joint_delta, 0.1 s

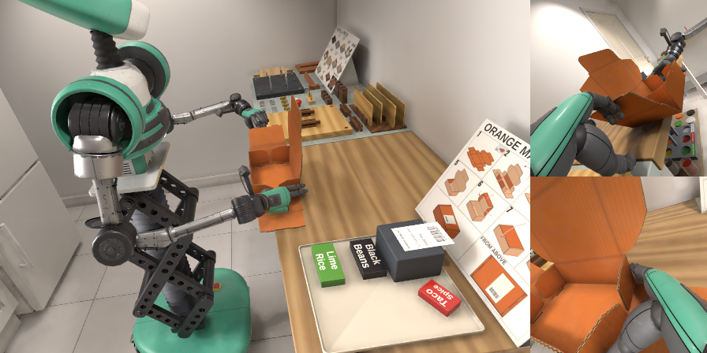R joints -10 19 -7 109 68 -48 11, 407 -72 902, -4 85 -52, 100 5 1, 96, tips 14 -30 114, 23 136 105, 4 143 114, -9 38 60, -19 38 54. L joints -12 31 19 99 109 -76 -82, 387 269 949, 30 -58 -76, -34 67 -65, 53, tips 15 -13 124, 24 -80 125, 6 -81 125, -10 -40 66, -21 -39 59. Torso joints 349. Base. Camera 375 -978 1549, 1 84 -54, 99 -8 -12

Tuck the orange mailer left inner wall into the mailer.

R506495496476523497485500t505505503i502496504m500501499r500499499l499501504 L509487473532493512522501t500500500i500500500m500500500r500500500l500500500 B500500500
